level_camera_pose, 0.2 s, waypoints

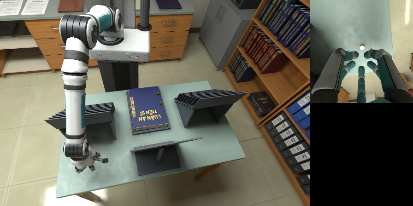R -266 883 237, -9 99 6, -89 -5 -46, 34, tips 0 -25 146, 23 -7 146, 15 20 146, -14 20 147, -23 -8 147. Base. Camera 978, 6 82 57, 100 -8 0
R434721309491599506411495454034t500500500i500500500m500500500r500500500l500500500 B500500500

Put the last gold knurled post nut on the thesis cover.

R434728309491599506411495454034m499499500
